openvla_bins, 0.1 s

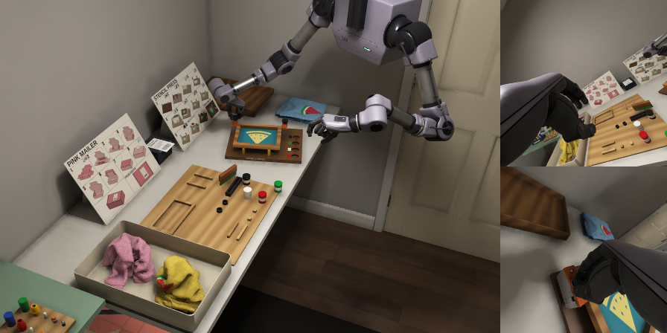R -73 -248 2638, -1 81 59, 83 -32 45, 22, tips 15 28 124, 22 66 125, 5 64 125, -12 43 56, -28 40 50. L 243 -108 1921, -53 61 59, 82 56 16, 40, tips 15 -19 124, 23 -74 126, 5 -74 125, -11 -40 66, -27 -38 59. Base. Camera 1450, 1 -81 -59

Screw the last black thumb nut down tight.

128 128 128 128 128 128 62 126 119 130 129 134 130 128 130 128 128 128 128 128 128 128 128 128 128 128 128 128 106 128 128 128 128 128 128 128 128 128 128 128 128 128 128 128 128 128 128
